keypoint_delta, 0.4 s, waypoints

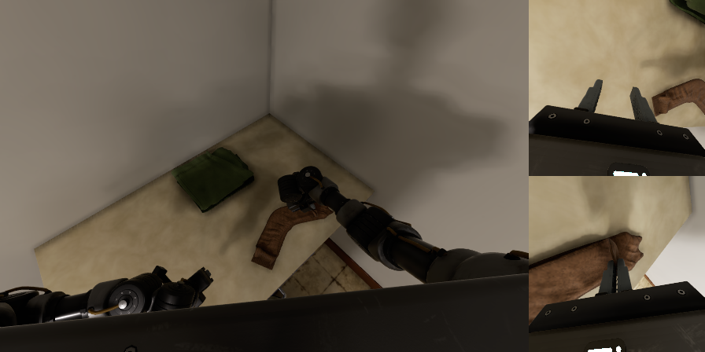R 188 789 400, 51 85 12, 83 -52 19, 4. L -196 718 116, -3 93 38, 77 -22 60, 51. Base. Head -5 55. Camera 1629, 0 82 57, 100 0 0

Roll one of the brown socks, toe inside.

R464521491543473509542458509 L500500500 B500500500
